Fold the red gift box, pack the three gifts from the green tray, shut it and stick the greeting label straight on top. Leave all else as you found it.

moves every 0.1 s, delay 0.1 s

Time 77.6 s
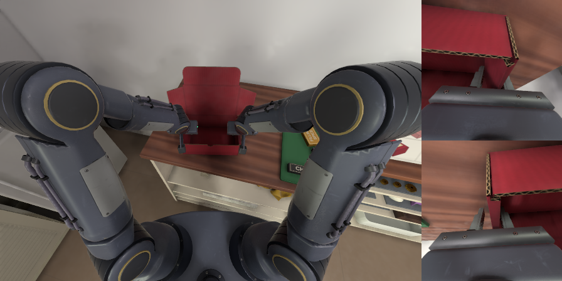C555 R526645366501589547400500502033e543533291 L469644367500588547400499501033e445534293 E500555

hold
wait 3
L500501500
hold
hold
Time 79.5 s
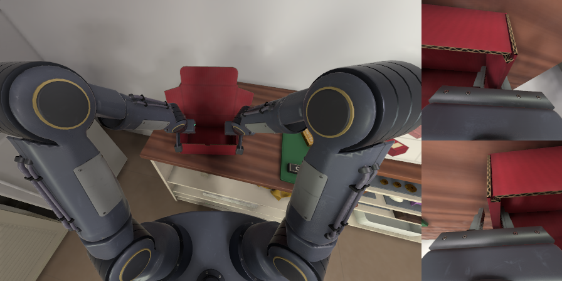C555 R524644366502588547400501503033e540533290 L467643368502588547400500503022e442534293 E500555

L500500499500500500497
hold
L500500500500500500497
hold
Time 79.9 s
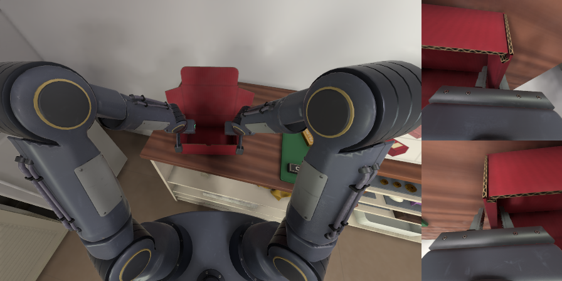C555 R524644366502588547400501503033e540533290 L467644368502588547400500503016e442534293 E500555

L500499499500500500497
hold
L500499499500500500497
hold
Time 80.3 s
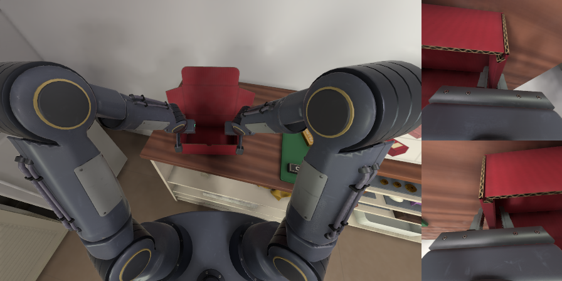C555 R524644366502588547400501503033e540533290 L467644368502588547400500503012e442534293 E500555

L500499499500500500497
hold
L500501499
L500506499500500500497
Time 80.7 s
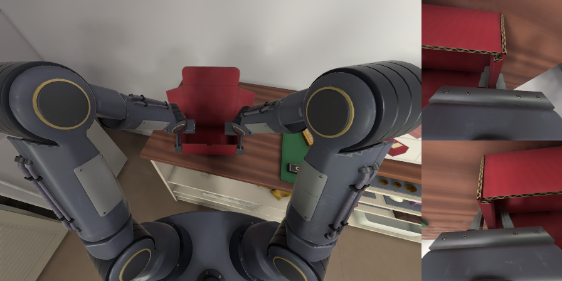C555 R524644366502588547400501503033e540533290 L467644368502588547400500503010e442534293 E500555

L501512499
L501519499
L501524499
L500522499
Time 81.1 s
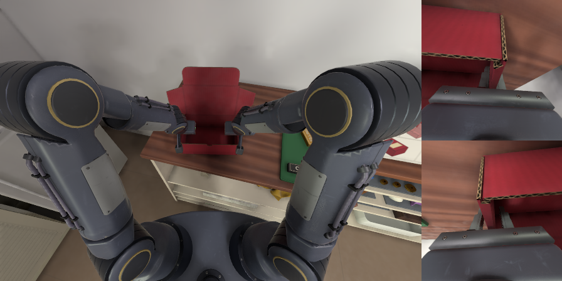C555 R524644366502588547400501503033e540533292 L467646369501588548400500503009e445535296 E500555

hold
L500499501500500500500
hold
hold
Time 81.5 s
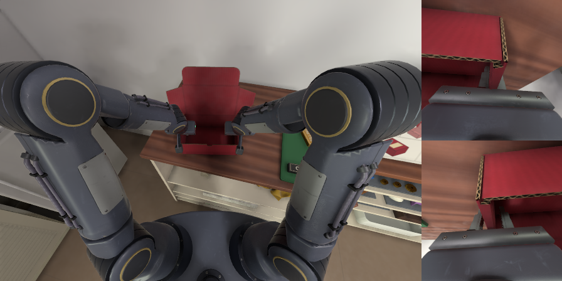C555 R524645366502588547400501503033e540533291 L467645368501589546400500503009e443535295 E500555

hold
hold
L500499500502500500505
hold
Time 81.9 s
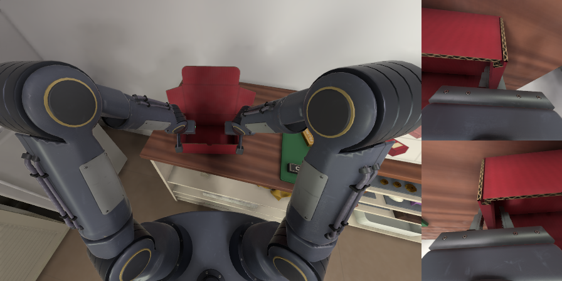C555 R524644366502588547400501503033e540533290 L467645368501588547400500503009e444535295 E500555

hold
L500500499
L500504498
L500509497502500500500
